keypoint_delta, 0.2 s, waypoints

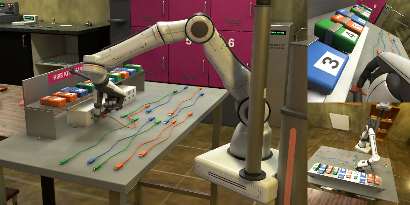R -214 554 1708, -14 99 8, 48 -1 88, 2, tips 25 50 155, 26 82 157, 9 64 88, -15 60 80, -31 59 73. Base. Camera 1401, 0 28 96, 100 0 0

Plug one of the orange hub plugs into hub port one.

R497500502501500503496500496t503525486i504476484m500500500r500500500l501500500 B500500500
